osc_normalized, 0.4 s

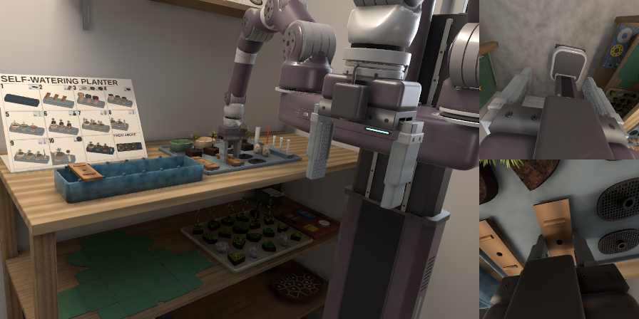R -73 -595 20, 0 1 -100, -100 8 0, 46. L 377 167 251, 0 0 -100, 0 -100 0, 94. Base. Camera 753 381 380, -64 -72 -27, -76 64 10

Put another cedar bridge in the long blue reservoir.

[0.211, 0.036, 0.353, -0.004, 0.002, 0.014, 0.16, -0.003, 0.000, 0.001, 0.000, 0.000, 0.000, -1.00, 0.000, 0.000, 0.000]
